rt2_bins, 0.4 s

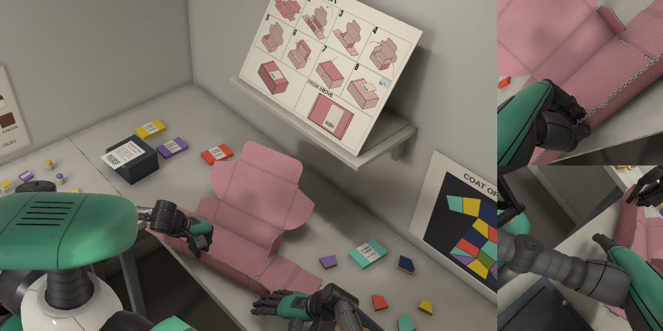R 413 -232 809, 2 -4 -100, -3 100 -4, 96, tips 122 1 31, 27 144 96, 4 153 102, -18 145 97, -40 123 85. L 452 74 847, -9 0 -100, -99 8 9, 0, tips 16 -40 124, 21 -52 125, 3 -51 123, -12 -49 120, -28 -51 109. Base. Camera -201 -534 1972, 60 42 -68, 57 -82 0

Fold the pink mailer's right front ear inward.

0 173 143 129 118 111 129 0 128 128 128 128 128 128 128 128 128 128 128 128 128 128 128 128 128 128 128 128 128 255 128 128 128 128 128 128 128 128 128 128 128 128 128 128 128 128 128 128
